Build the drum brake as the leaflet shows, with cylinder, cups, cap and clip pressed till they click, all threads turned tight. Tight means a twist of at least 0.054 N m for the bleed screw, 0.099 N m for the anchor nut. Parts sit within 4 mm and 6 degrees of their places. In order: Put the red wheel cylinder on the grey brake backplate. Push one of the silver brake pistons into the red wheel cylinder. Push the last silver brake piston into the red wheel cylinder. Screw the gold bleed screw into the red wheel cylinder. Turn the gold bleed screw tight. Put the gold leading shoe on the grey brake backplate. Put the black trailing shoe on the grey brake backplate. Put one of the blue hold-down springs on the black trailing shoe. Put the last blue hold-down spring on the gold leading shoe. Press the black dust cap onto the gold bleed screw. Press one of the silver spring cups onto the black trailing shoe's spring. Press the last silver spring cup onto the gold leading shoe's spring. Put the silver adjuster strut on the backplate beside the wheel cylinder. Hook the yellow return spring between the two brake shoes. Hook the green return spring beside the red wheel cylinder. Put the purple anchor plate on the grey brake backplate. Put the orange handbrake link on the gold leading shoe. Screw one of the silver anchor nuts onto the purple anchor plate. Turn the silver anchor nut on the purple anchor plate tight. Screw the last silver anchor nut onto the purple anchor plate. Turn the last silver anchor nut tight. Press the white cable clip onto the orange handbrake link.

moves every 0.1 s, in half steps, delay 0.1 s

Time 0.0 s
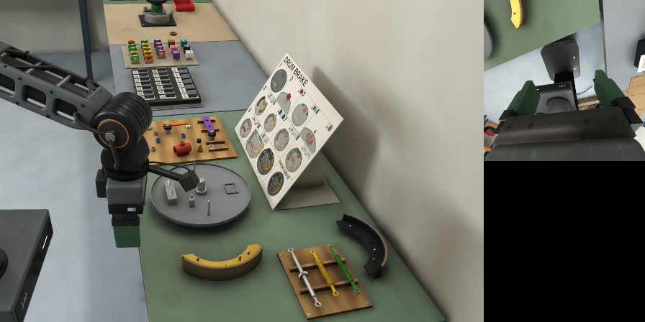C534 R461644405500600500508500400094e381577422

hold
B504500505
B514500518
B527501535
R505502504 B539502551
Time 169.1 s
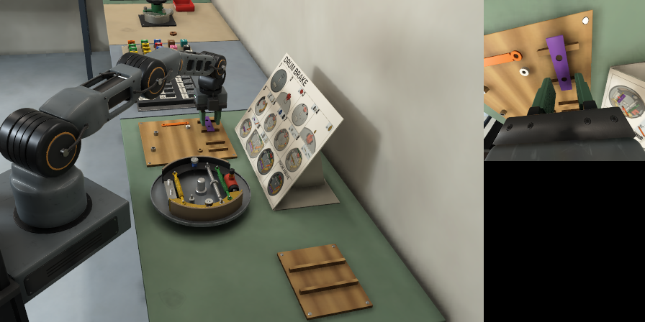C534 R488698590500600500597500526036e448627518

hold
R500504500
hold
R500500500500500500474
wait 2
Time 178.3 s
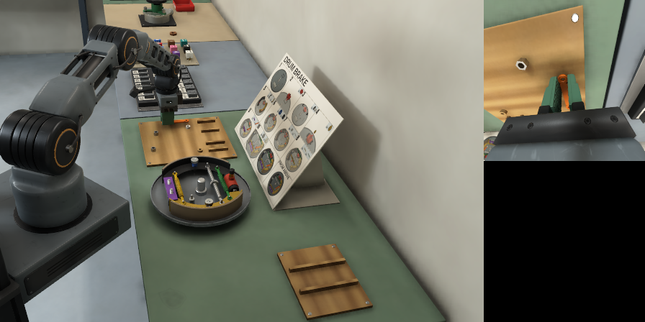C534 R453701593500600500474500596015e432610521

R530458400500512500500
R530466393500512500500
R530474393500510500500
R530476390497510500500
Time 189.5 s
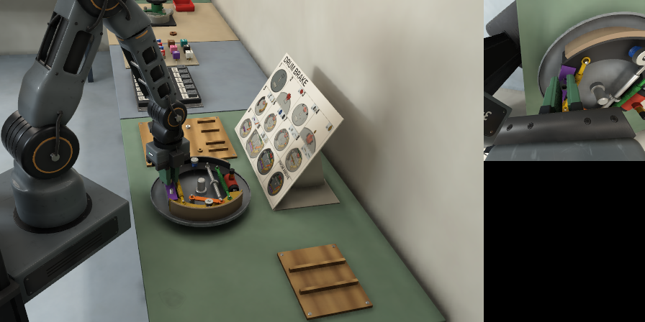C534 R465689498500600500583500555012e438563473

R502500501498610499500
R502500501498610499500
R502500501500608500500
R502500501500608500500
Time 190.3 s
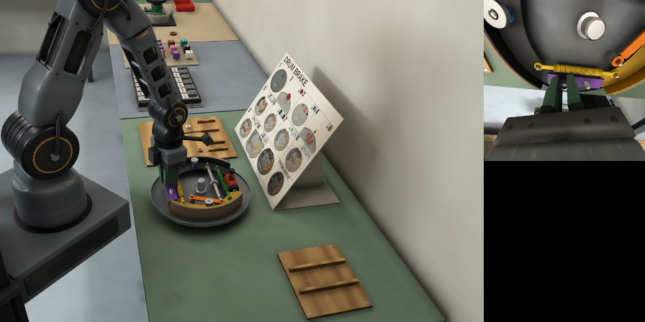C534 R465689498500600500545500411012e438563474

R502500501501610498500
R502500501498610499500
R502500501500610500500
R500500500501608498500
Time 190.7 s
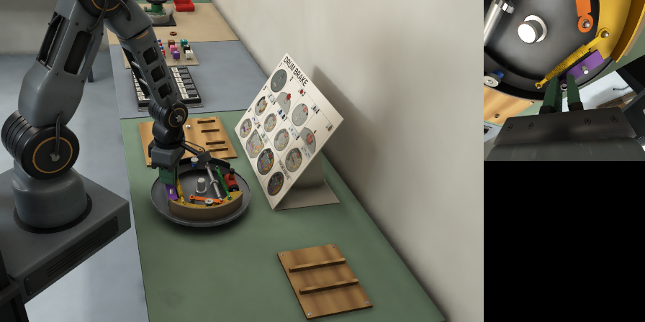C534 R465689498499600500464499407012e438563474

R500500500500608497500
R500500500500610500500
R500500500500610500500
R500500500500610500500
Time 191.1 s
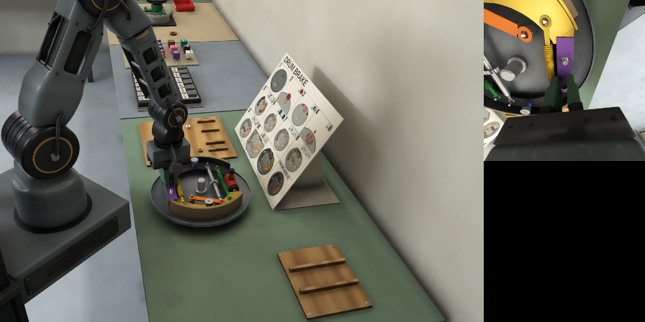C534 R465689498499600500406500465012e438563473

R500502500500606500500
R500502500500592500500
R502502501500572500500
R502502501500542500500
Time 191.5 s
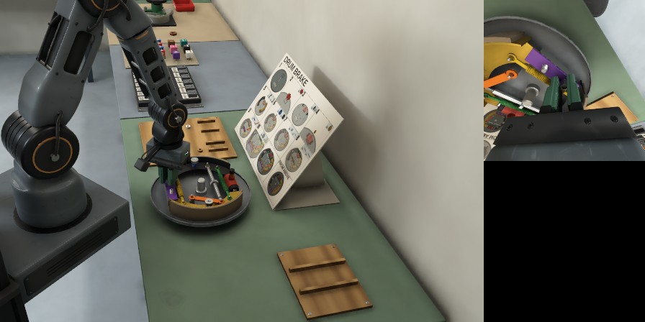C534 R465689498500600501409499541012e438563473

hold
hold
R502500501500500500510
R502500501500500500508
hold
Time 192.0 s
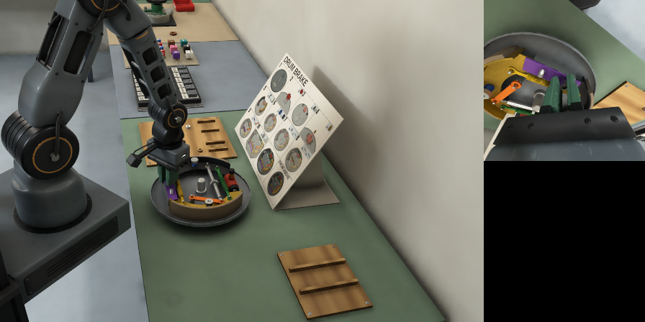C534 R465689498500600501418499558012e438563473

hold
R500502500
hold
R498500499500494500500
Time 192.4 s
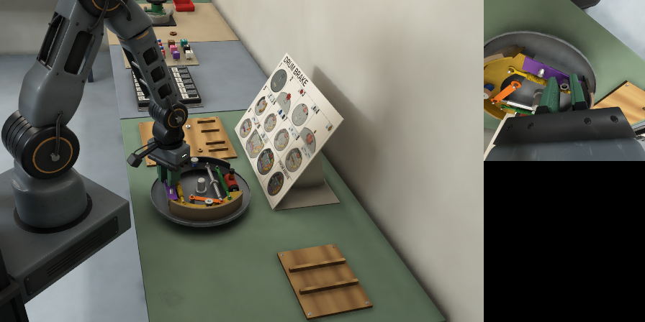C534 R466689498500600501418499558020e438563473

R500500500500468500500
R500500500500440500500
R500500500500414500500
R500498500500398500500
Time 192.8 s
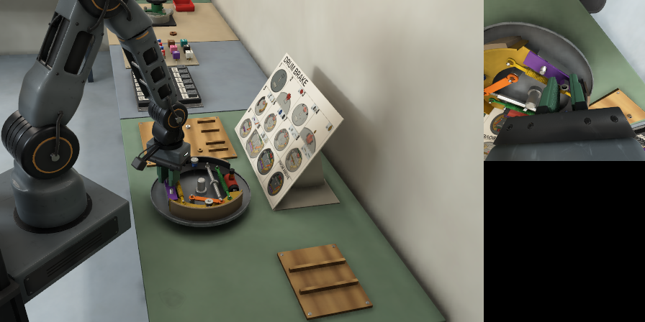C534 R465689498500600501410499543020e438563474

R500498500500392500500
R500500500500388500500
R500500500500388500500
R500500500500388500500
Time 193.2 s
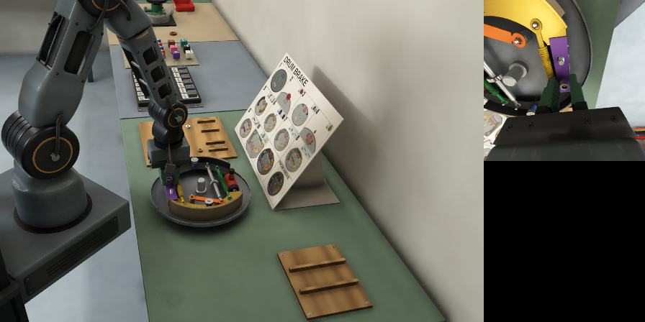C534 R465689498500600500410500457020e438563474

R500500500500390500500
R500500500500390500500
R500500500500390500500
R500500500500390500500
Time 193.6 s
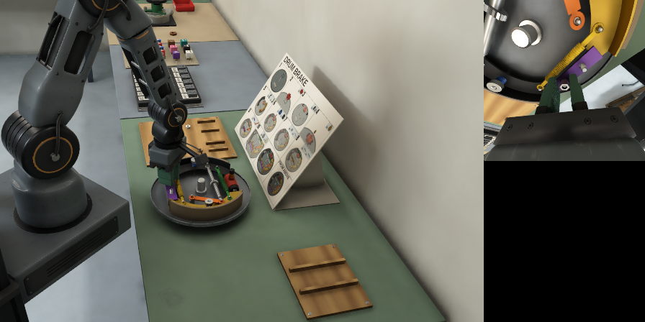C534 R465689498500600500473500404020e438563474

R500500500499388502500
R500500500499388502500
R500500500500390500500
R501498498500390500500
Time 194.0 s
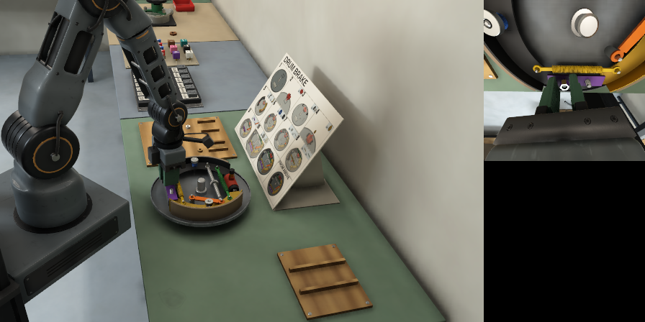C534 R465689498500600499546500411020e438563474

R500498500500390500500
R500500500500388500500
R500500500500388500500
R500500500500390500500
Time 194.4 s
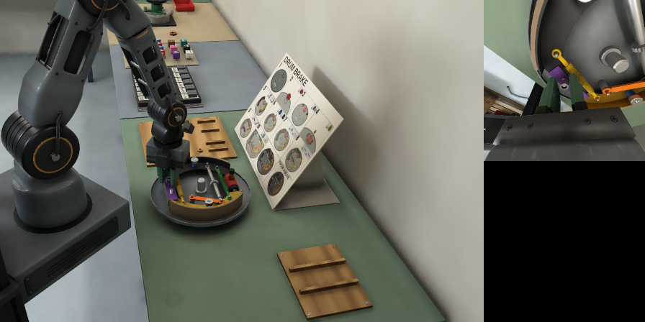C534 R465689498501600500599499486020e438563473

R500500500500390500500
R500500500499388502500
R500500500499390502500
R500500500502392501500
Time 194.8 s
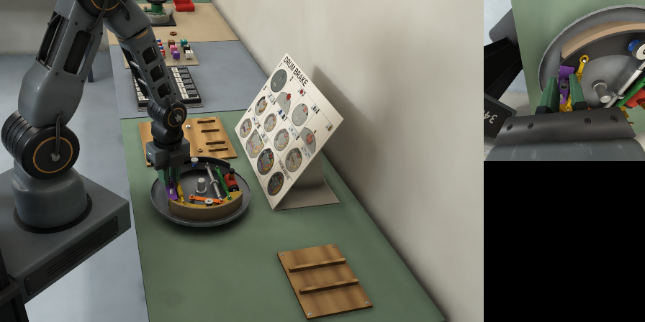C534 R465689498500600500575500566020e438563473

R500500500502406501500
R500500500500426500480
R500500500500458500500
R500500500500486500500
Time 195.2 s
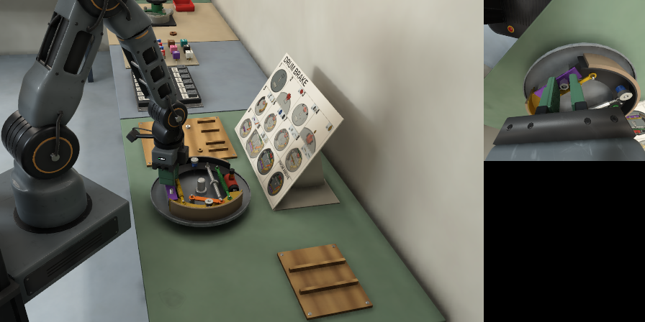C534 R465689498500600500515500599020e438563473

hold
hold
hold
R500500500500506500500
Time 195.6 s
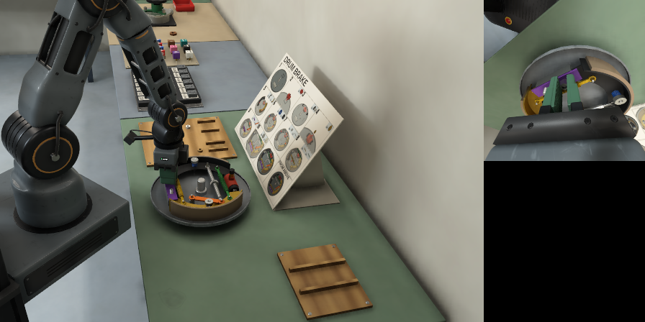C534 R465689498500600500508500600012e438563473

R500500500500530500500
R500500500500560500500
R500500500500586500500
R500500500500602500500
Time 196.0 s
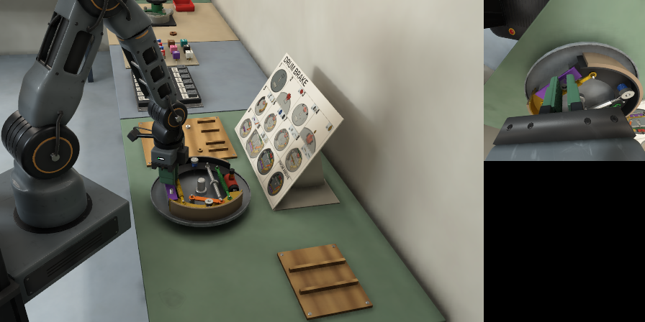C534 R465689498500600500525500597012e438563473

R500500500498610499500
R500500500498612499500
R500500500500612500500
R500500500500610500500
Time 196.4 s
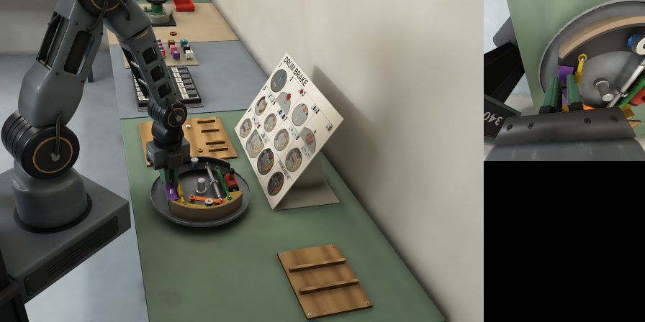C534 R465689498500600500591500542012e438563473

R500500500500610500500
R500500500500612500500
R500500500500612500500
R500500500500610500500
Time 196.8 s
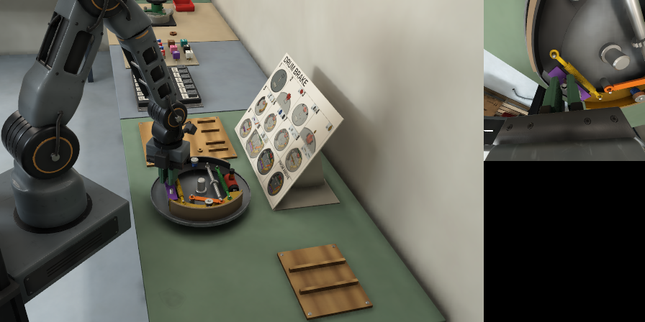C534 R465689498500600500595500469012e438563473

R500500500498610499500
R500500500498612499500
R500500500500612500500
R500500500500610500500
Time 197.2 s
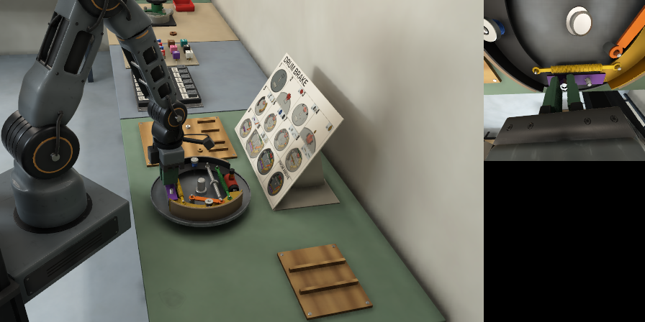C534 R465689498500600500529500404012e438563474

R500500500500610500500
R500500500500610500500
R500500500500612500500
R500500500500612500500
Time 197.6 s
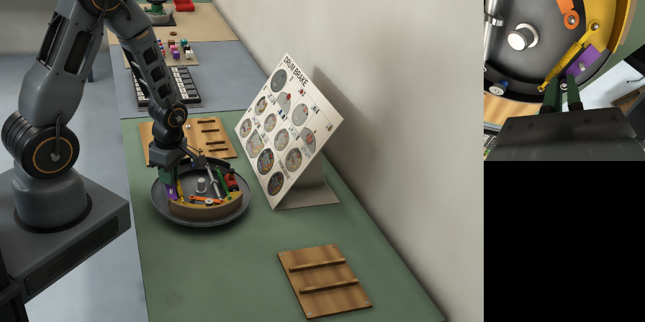C534 R465689498500600500447500415012e438563474

R500500500498610499500
R500500500498610499500
R500500500500612500500
R500500500500610500500
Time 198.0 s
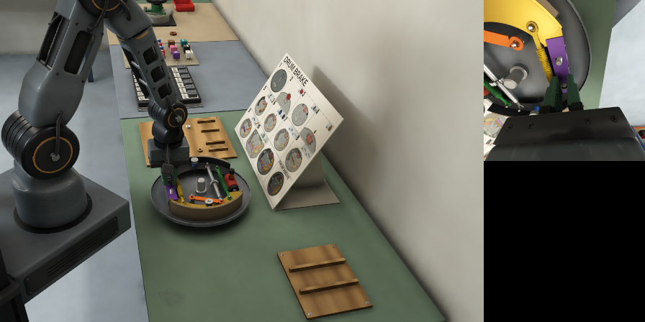C534 R465689498500600500401500483012e438563474

R500500500500594500500
R500500500500572500500
R500500500500542500500
hold
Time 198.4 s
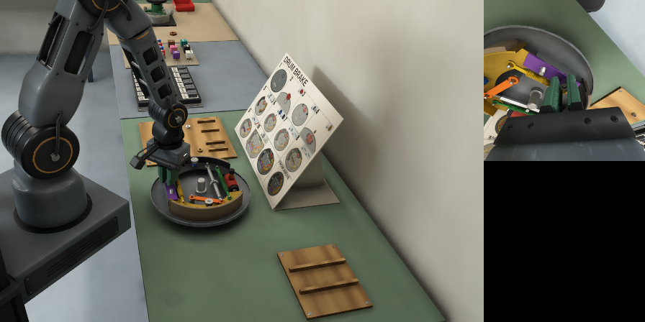C534 R465689498500600500415499552012e438563473

hold
R500500500500500500510
R500500500500500500508
hold
hold
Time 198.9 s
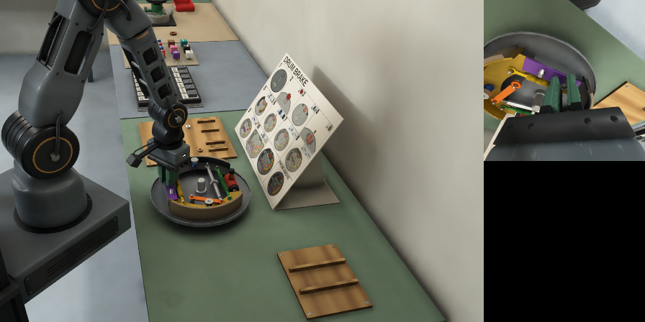C534 R465689498500600500418499558012e438563473

hold
hold
R500500500500494500500
R500500500500470500500
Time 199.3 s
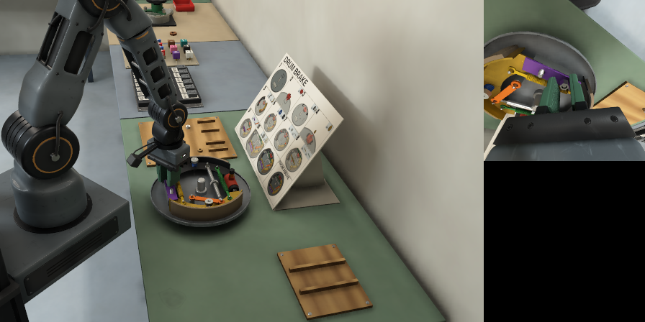C534 R465689498500600500418499557020e438563473

R500500500500440500500
R500500500500414500500
R500500500500398500500
R500500500500390500500
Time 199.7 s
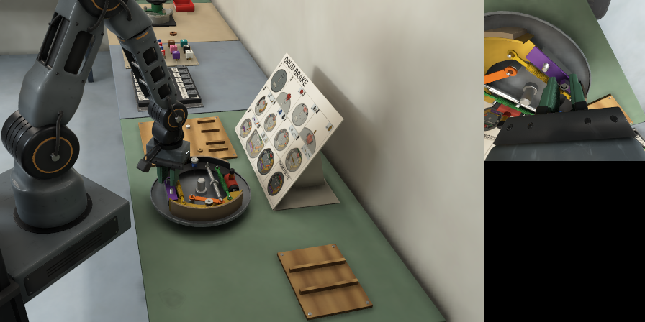C534 R465689498500600500402500519020e438563474

R500500500500388500500
R500500500500388500500
R500500500500390500500
R500500500500390500500
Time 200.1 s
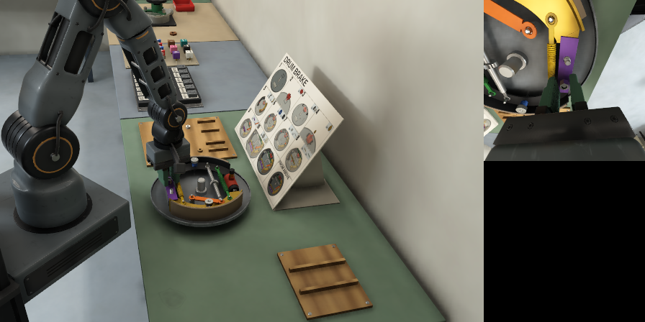C534 R465689498500600500415500447020e438563474

R500500500500390500500
R500498500499390502500
R500498500499390502500
R500500500500388500500
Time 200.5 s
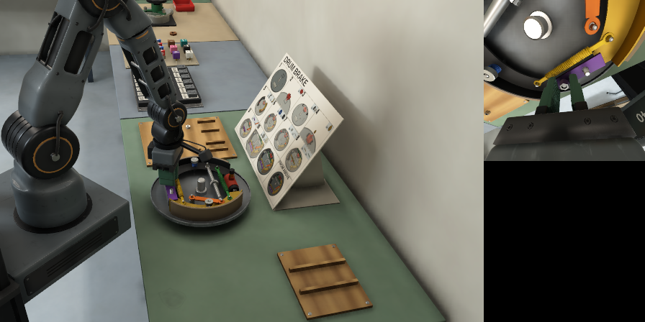C534 R465689498500600500494500400020e438563474

R501500498500388500500
R500500500500390500500
R500500500502390501500
R500500500499388502500
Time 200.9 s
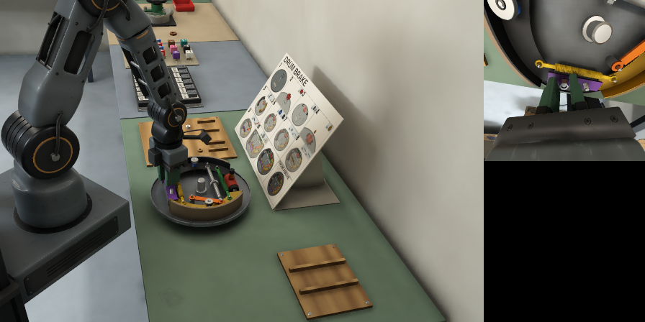C534 R465689498501600500571499429020e438563474

R500500500500388500500
R500500500500390500500
R500500500500390500500
R500500500500388500500
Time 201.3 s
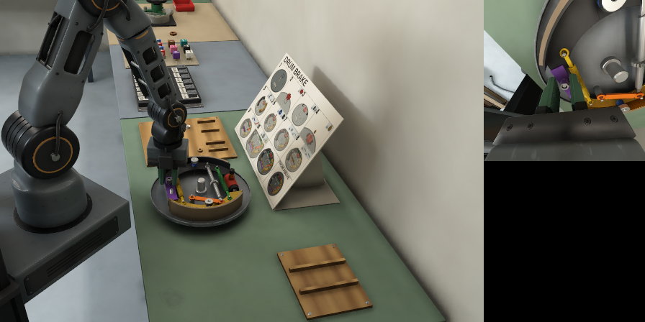C534 R465689498500600500600500507020e438563473

R500500500500388500500
R500500500500390500500
R500500500500392500500
R500500500500406500500
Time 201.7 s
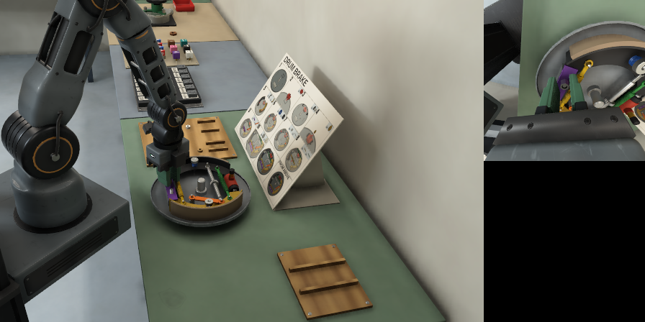C534 R465689498500600500560499580020e438563473

R500500500500426500480
R500500500500458500500
R500500500500486500500
hold
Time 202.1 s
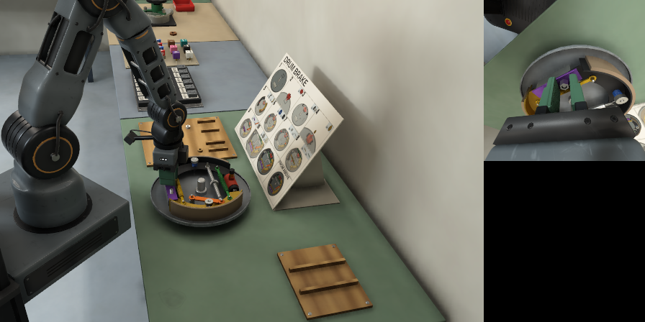C534 R465689498500600500509500600020e438563473

hold
hold
R500500500500506500500
R500500500500532500500
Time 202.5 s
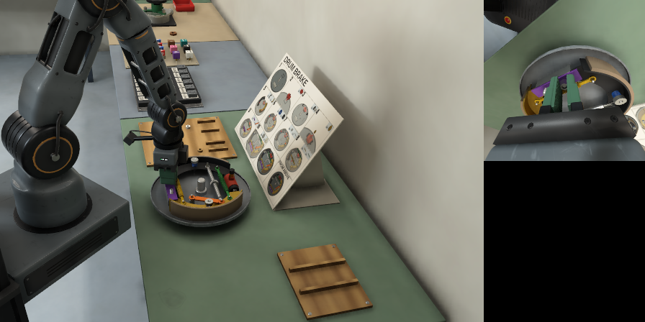C534 R465689498500600500508500600012e438563473

R500500500500560500500
R500500500500586500500
R500500500500602500500
R500500500500608500500
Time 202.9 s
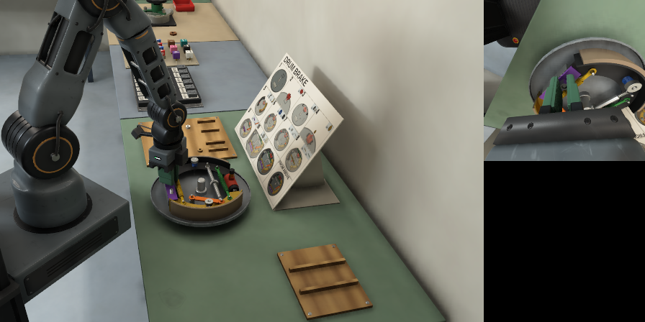C534 R465689498500600500549499587012e438563473

R500500500500610500500
R500500500500612500500
R500500500500610500500
R500500500500610500500
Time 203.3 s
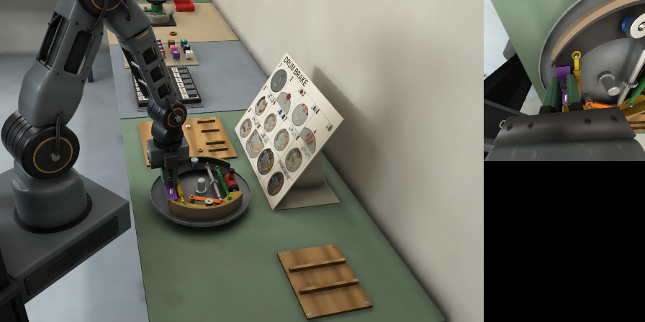C534 R465689498501600500598499521012e438563474

R500500500500612500500
R500500500500612500500
R500500500500610500500
R500500500500610500500
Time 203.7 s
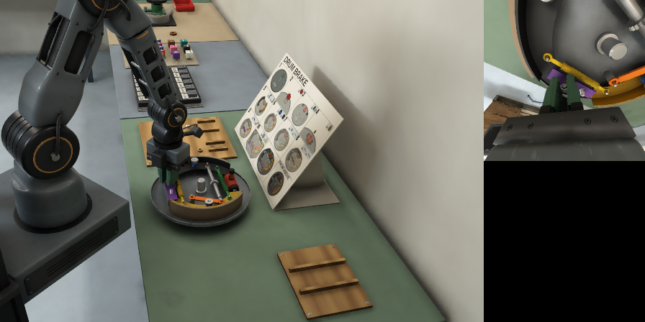C534 R465689498500600500586500449012e438563474

R500500500500612500500
R500500500500610500500
R500500500500610500500
R500500500500612500500
